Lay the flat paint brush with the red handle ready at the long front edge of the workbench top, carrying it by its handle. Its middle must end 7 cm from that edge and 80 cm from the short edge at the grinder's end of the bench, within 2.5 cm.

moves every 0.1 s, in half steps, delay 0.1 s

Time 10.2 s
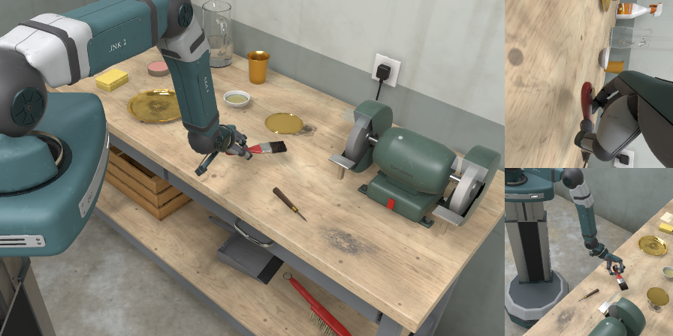C538 R504701524570568523473496596004t517533606i518560607m506545562e465580459

R424486527500486500500
R413490530500484500500
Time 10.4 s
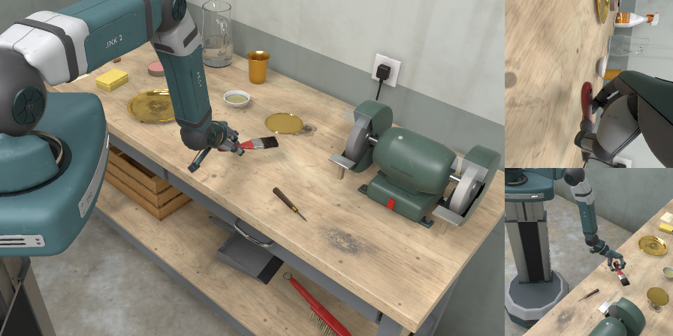C538 R498699526569567526469496595004t517533606i518560607m506545562e462578461

R405496533500482500500
R400500535500480500500
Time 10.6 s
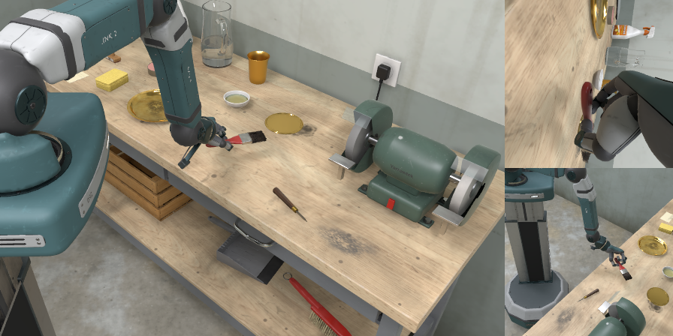C538 R489698529568567530463496593004t517533606i518560607m506545562e457577463

R400506535500480500500
R400510535500480500500
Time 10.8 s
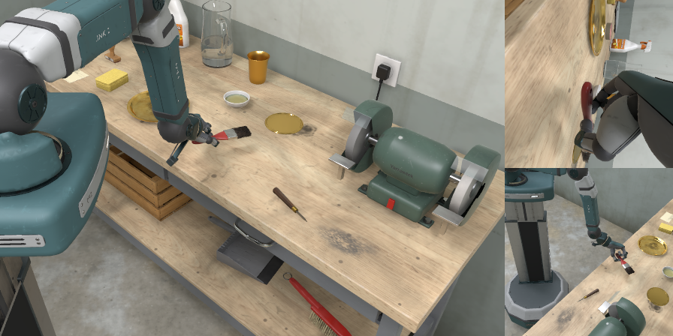C538 R479698533565567534457496590004t517533606i518560607m506545562e452576465

R402516533501482501500
R407522530501482501500
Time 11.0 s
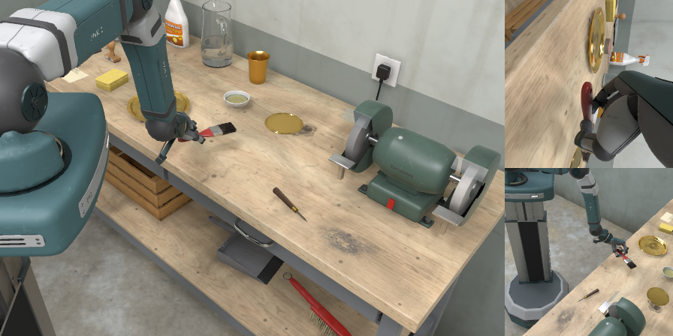C538 R469699537563567539451496587004t517533606i518560607m506545562e446578467

R421532527500486500500
R438538521500488500500
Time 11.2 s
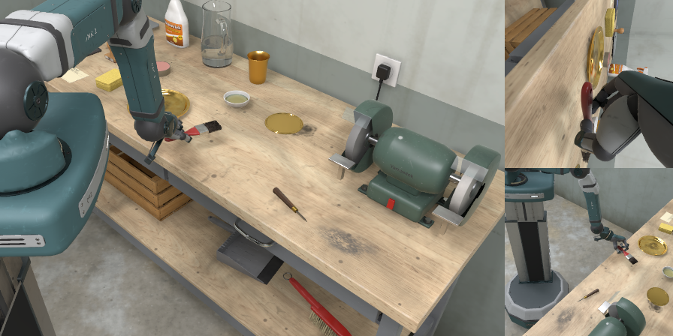C538 R459701540560567543445496584004t517533606i518560607m506545562e441580468

R459542514t500506497
R478540506501496501500t500508496i502492496
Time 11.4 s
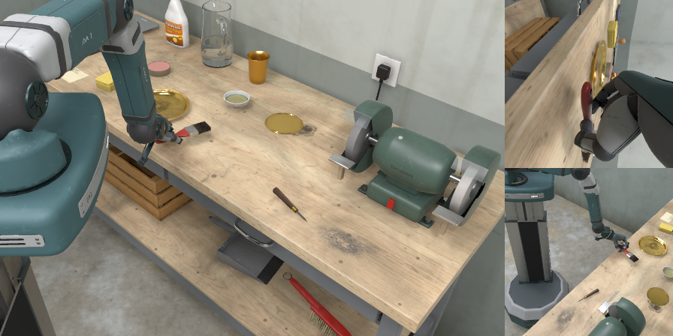C538 R453705543559567545442496581004t517533606i518560607m506545562e437585468

R487532502t499505497i501494497
R494522500t500505497
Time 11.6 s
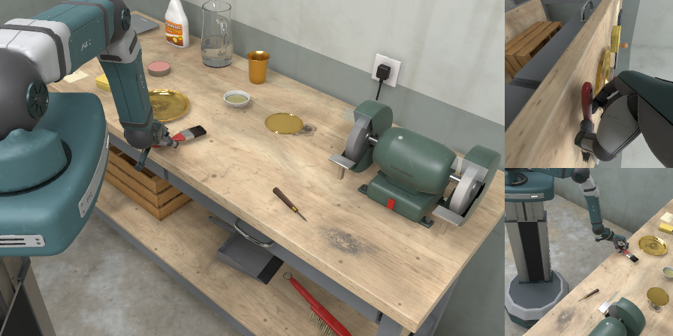C538 R450710543558567546441496580004t517533606i518560607m506545562e436590468

hold
hold
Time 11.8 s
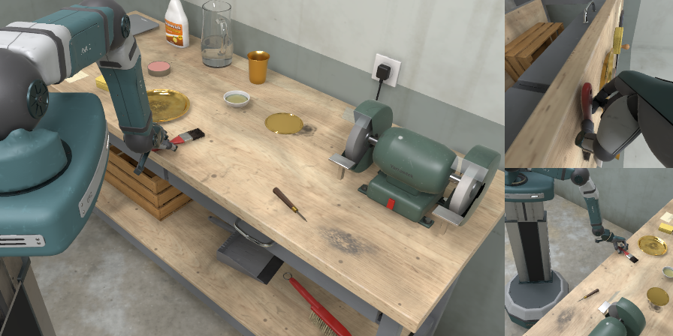C538 R450712544558567546441495580004t516533606i518560607m506545562e435592468

R500500500
hold
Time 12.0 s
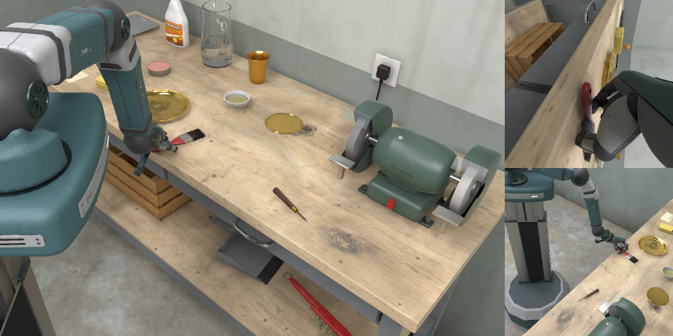C538 R450713543557567546441495580004t516533606i518560607m506545562e435593468

Rt500504498i501495498
Rt500501499i500498499
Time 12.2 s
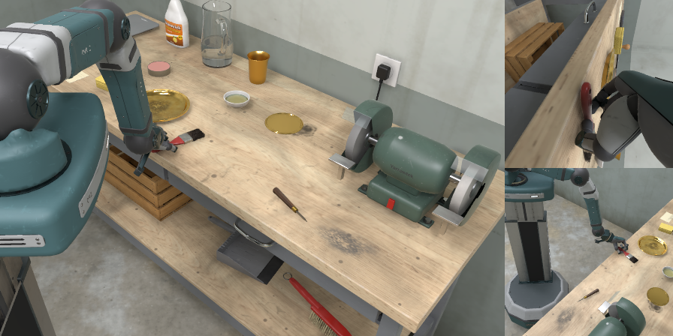C538 R450713544557567546441495580004t516533606i518560607m506545562e435593468

Rt500499500i500501500
Rt500496500i500503500
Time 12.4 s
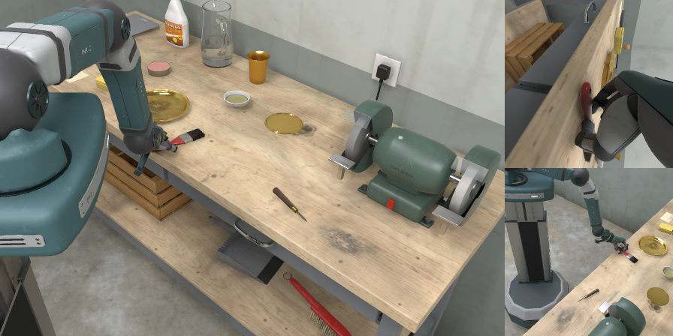C538 R450713544557567546441495580005t516533606i518561608m506545562e435593468

Rt500495500i500505500
Rt499484501i498517499m500499505
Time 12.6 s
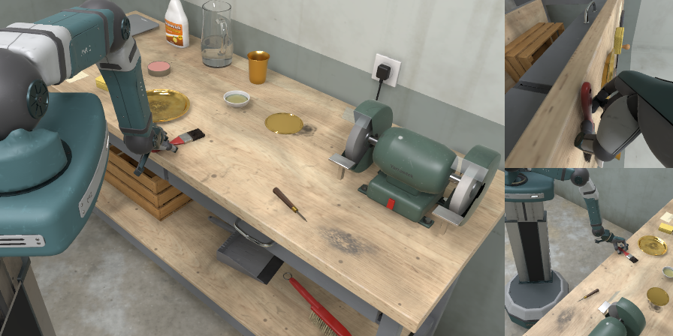C538 R450713544557567546441495580008t516531606i518563608m506545562e435593468

Rt498487501i498514500m500498507
Rt498491501m500499508
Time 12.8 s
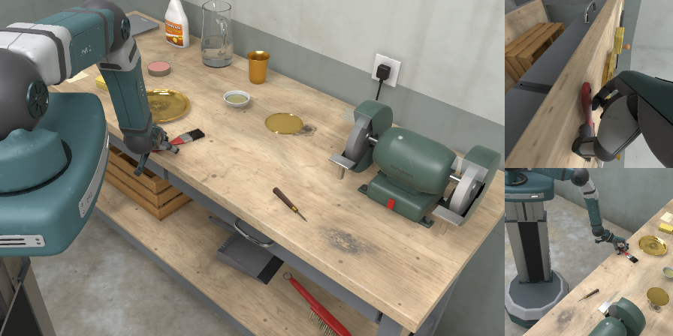C538 R450713544557567546441495580020t515523606i517572608m506544565e435593468

Rt501494500m500500506
Rt502498500m500500505
